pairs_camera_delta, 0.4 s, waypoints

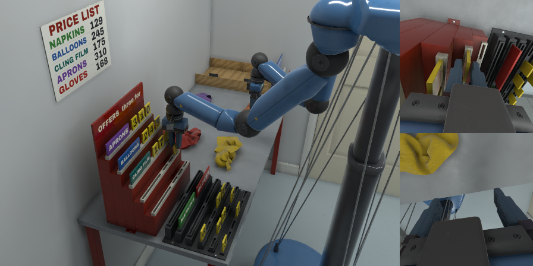R 265 -136 1854, -1 84 54, 34 -50 79, 94. L -99 46 1587, -1 84 54, 94 19 -28, 18. Base. Camera 1097, 1 -84 -54

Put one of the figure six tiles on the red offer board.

R: position x=+0 y=+0 z=+0 | L: position x=+5 y=-35 z=-26 rotation rx=-0.1 ry=+0.0 rz=+0.0 | base forward=+0 left=+0 turn_left=+0.0
